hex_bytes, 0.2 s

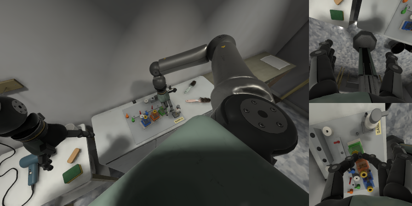R 80 647 470, 22 97 3, 34 -5 -94, 7, tips 0 -14 145, 23 78 145, 0 11 146, -23 79 145. L -309 420 109, 0 100 0, 78 0 63, 126, tips 0 76 145, 23 -74 147, 0 -74 147, -23 -74 147. Base. Head -39 53. Camera 800, 0 80 60, 100 0 0

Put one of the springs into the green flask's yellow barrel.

7D478582B7FA824805FFF8008008008008008008008008008008008007FC7FF7FF800800800000800800800800800800800800800800800800800800800800800
